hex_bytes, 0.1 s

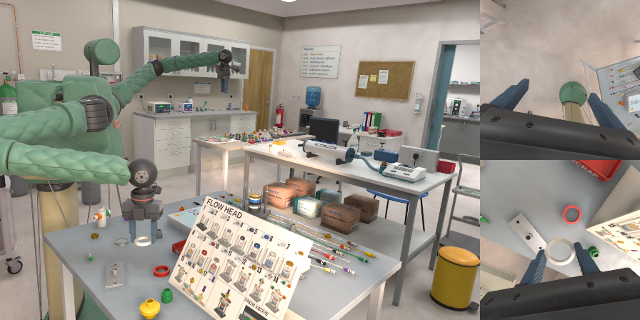R -273 501 988, 1 100 -1, 100 -1 -4, 52. L -96 95 2234, 0 100 0, 21 0 -98, 110. Base. Camera 642, 1 23 97, 100 -5 0

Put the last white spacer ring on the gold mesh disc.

9667C97E88027FE74994F7FB7FC7FE800800800000800800800
